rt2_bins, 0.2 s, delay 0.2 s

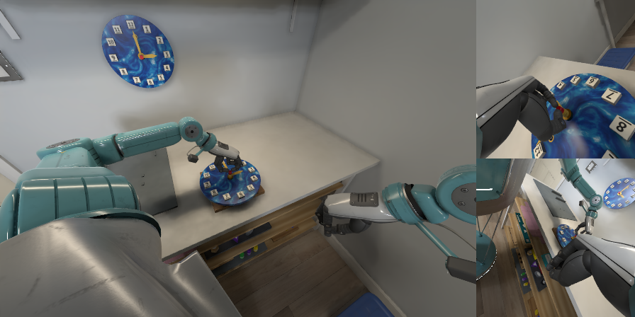R 419 40 143, 0 0 -100, -26 97 0, 0, tips 11 42 121, 22 48 125, 3 51 126. L 425 394 66, 4 -6 -100, -84 54 -7, 2, tips 18 -34 106, 19 -56 108, 7 -45 62. Base. Head 47 41. Camera 152 61 503, 52 55 -65, 73 -68 0

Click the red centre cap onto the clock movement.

0 128 128 128 128 128 128 255 128 128 128 128 128 128 128 128 128 128 128 124 128 128 128 255 128 128 128 128 128 128 128 128 128 128 128 128 128 128
